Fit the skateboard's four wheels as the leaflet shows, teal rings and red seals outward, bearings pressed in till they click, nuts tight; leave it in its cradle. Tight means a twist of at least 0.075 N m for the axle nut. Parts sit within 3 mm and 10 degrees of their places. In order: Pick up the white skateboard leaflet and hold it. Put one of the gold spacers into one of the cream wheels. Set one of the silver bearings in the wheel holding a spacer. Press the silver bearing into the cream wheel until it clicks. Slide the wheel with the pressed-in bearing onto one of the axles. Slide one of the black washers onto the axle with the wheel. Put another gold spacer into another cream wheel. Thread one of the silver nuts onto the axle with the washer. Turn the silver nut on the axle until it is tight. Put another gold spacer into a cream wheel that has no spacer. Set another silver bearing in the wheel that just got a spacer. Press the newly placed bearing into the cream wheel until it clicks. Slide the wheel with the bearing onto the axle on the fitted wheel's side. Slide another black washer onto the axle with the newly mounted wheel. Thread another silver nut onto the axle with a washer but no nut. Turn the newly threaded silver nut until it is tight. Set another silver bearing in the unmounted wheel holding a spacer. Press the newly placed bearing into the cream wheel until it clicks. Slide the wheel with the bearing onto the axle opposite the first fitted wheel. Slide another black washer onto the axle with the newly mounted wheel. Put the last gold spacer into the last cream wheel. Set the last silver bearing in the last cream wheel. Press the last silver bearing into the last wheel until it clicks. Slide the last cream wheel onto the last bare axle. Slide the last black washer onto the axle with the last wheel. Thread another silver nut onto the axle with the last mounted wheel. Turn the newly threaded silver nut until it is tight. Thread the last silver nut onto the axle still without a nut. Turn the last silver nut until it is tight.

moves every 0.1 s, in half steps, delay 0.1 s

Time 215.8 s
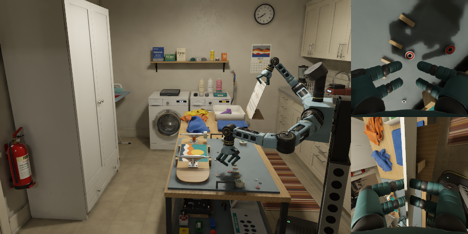C516 R679585795457590508588543483000t519493607i519505607m481506607r481493608e752591773 L575676604500600500409500459024t519520609i519480609m481480609r481520609e639624561

L501510498t500499499i500502499m500502499r500498499
L500522500t500497499i500505498m500505498r500495498
L500538500t500499499i500501499m500502499r500498499
L500544500t500500501i500499501m500499501r500500501
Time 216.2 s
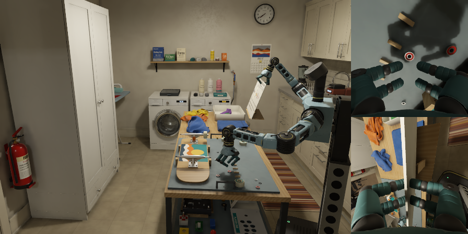C516 R679585795457590508588543483000t519493607i519505607m481506607r481493608e752591773 L575679604500600500409500459019t519518608i519483608m481483608r481517608e639625562

L500542500r500502501
L503534500m500498501
L503522500
hold
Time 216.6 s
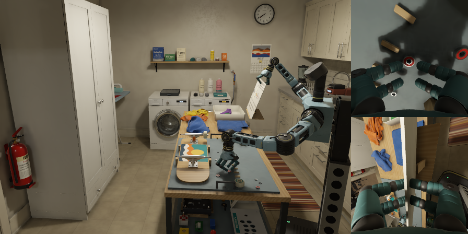C516 R679585795458590508588543483000t519493607i519505607m481506607r481493608e752591773 L575685604500600500409500459022t519519609i519481609m481481609r481519609e639627562

hold
hold
L501498498500502500500
hold
hold
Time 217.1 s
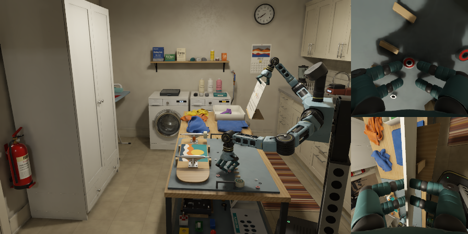C516 R679585795458590508588543483000t519493607i519505607m481506607r481493608e752591773 L574686604500600500409500460023t519519609i519481609m481481609r481519609e639627563

hold
L504498498t500495500i500505500m500505500r500495500
hold
Lt500495500i500505500
Lt500495500i500505500m500505500r500495500
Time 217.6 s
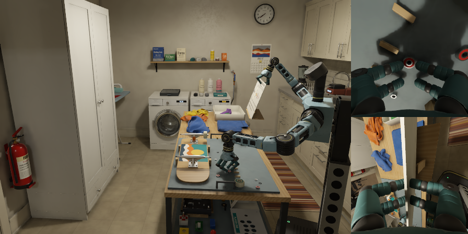C516 R679585795458590508588543483000t519493607i519505607m481506607r481493608e752591773 L575685604500600500408500460015t519515609i519484609m481484609r481515609e639627562

Lt500497500i500500501m500505500r500495500
Lt500501500i500499500m500505500
Lm500505500r500495500
Lm500505500r500495500
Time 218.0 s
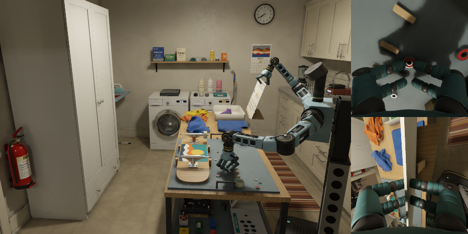C516 R679585795457590508588543483000t519493607i519505607m481506607r481493608e752591773 L575685604500600500408500460012t519513609i519485609m481489609r481511609e639627562

Lm500505500
Lm500503500
Lt500497498i500504498m500502498r500498498
L501498498i500505497m500502497
Lt500496498r500497497
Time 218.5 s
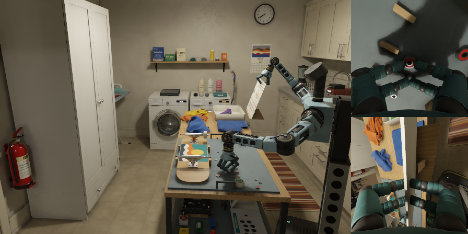C516 R679585795458590508588543483000t519493607i519505607m481506607r481493608e752591773 L575685604500600500408500460012t519514608i519486609m481493609r481507609e639627562

L501496498i500504498m500503498
Li500505498m500503498r500496498
L503496500t500496498i500506497m500504497r500496497
Lm500505497r500495497
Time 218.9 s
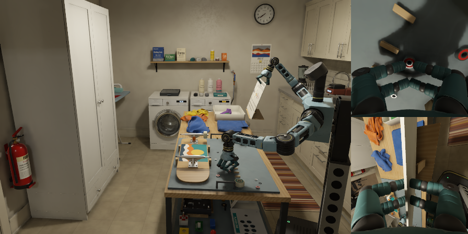C516 R679585795458590508588543483000t519493607i519505607m481506607r481493608e752591773 L575685604500600500408500460011t519513608i519486609m481494608r481506608e639627562

L504494501t500495497i500507495m500505496
L507480507i500508495m500506496r500494496
L513466519499502502500
L523464544500506503500
